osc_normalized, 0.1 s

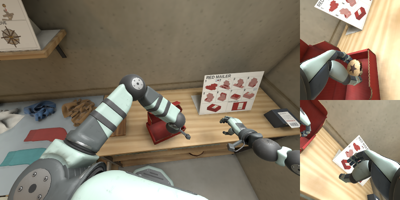R 439 -293 990, 25 6 -97, 94 22 26, 40, tips 13 13 105, 18 66 106, 3 66 105, -10 66 102. L 447 -66 867, -1 0 -100, -98 18 1, 52, tips 12 -6 105, 20 -70 105, 5 -71 106, -8 -36 46. Base. Head 14 53. Camera 125 15 1525, 58 15 -80, 25 -97 0

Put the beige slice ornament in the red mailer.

[0.000, 0.000, 0.000, 0.000, 0.000, 0.000, 0.01, 0.000, 0.000, 0.000, 0.000, 0.000, 0.000, 0.000, 0.000, 0.000, 0.000, 0.000, 0.000, 0.031, 0.014, -0.073, 0.000, 0.000, 0.000, 0.09, 0.000, 0.000, 0.000, 0.000, 0.000, 0.000, 0.000, 0.000, 0.000, 0.000, 0.000, 0.000, 0.000, 0.000, 0.000, 0.000, 0.000]
